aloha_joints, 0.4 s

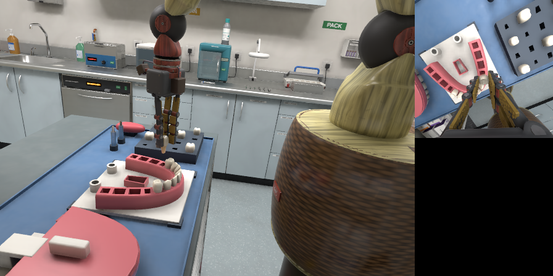R joints 10 11 39 101 -1 29 -158, 502 -80 131, 0 -1 -100, -51 -86 1, 22. Torso joints 348. Base. Camera 415 565 404, -4 -92 -38, -100 0 10
[0.167, 0.185, 0.685, 1.768, -0.014, 0.501, -2.755, 0.17, 0.348, 0.000, 0.000, 0.000]

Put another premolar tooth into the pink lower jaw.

[0.157, 0.221, 0.712, 1.757, 0.002, 0.446, -2.812, 0.00, 0.348, 0.000, 0.000, 0.000]
